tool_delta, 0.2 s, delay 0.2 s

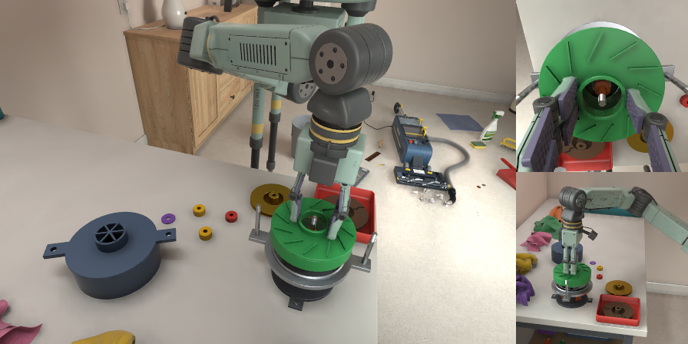R 106 343 352, 0 100 0, -94 0 35, 50. Base. Camera 489, 3 59 80, 100 -4 0

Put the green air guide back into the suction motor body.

R500501514500500500490 B500500500
